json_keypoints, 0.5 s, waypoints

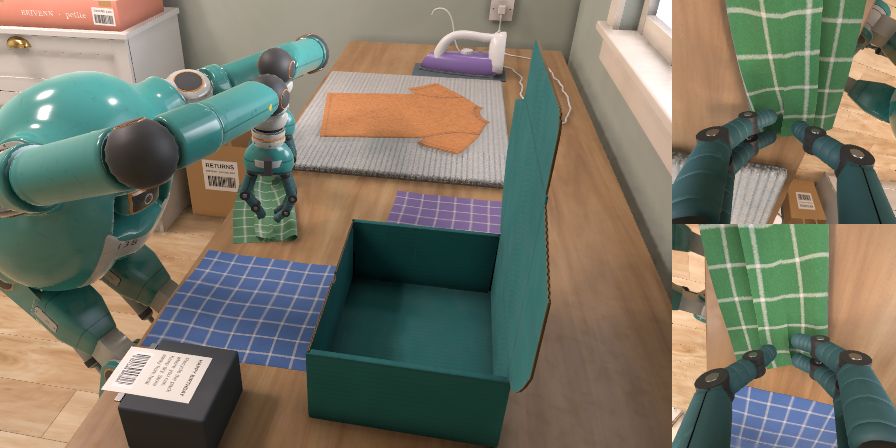R 423 53 804, -5 -1 -100, 88 48 -5, 14, tips 0 -16 146, 12 15 147, -12 15 147. L 332 216 800, -10 -2 -99, -89 -45 10, 14, tips 0 16 145, 12 -15 146, -12 -15 146. Base. Camera 953 -783 1382, -36 77 -53, 91 42 0
{"right": {"points": [429.2, 53.4, 924.1, 407.5, 44.4, 805.2, 437.8, 60.8, 803.4], "thumb": [0.0, -16.3, 145.7], "index": [11.5, 15.4, 146.5], "middle": [-11.5, 15.3, 146.6]}, "left": {"points": [344.1, 218.9, 919.7, 316.7, 208.7, 802.0, 346.9, 224.2, 798.6], "thumb": [0.0, 16.2, 145.0], "index": [11.5, -15.1, 146.4], "middle": [-11.5, -15.0, 146.4]}, "base": [0.0, 0.0, 0.000]}

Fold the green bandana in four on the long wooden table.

{"right": {"points": [430.3, 55.9, 898.3, 415.4, 47.4, 778.3, 445.1, 65.8, 778.4], "thumb": [0.0, -16.6, 145.8], "index": [11.5, 15.3, 146.1], "middle": [-11.5, 15.9, 146.8]}, "left": {"points": [342.2, 216.0, 896.1, 322.0, 207.0, 776.9, 351.5, 225.2, 775.6], "thumb": [0.0, 17.1, 144.8], "index": [11.5, -15.9, 147.1], "middle": [-11.5, -15.2, 146.3]}}
